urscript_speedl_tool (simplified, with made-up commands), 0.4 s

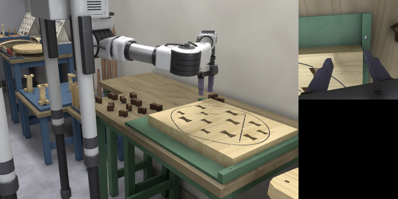R 247 393 1262, 2 100 -4, 70 1 72, 59. Base. Camera 485, 0 33 95, 100 0 0

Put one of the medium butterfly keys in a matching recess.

speedl(in_tool([0.009, 0.143, -0.001, 0.00, 0.05, 1.47]), a=5)
rq_move(125)
set_base([0.000, 0.000, 0.000])
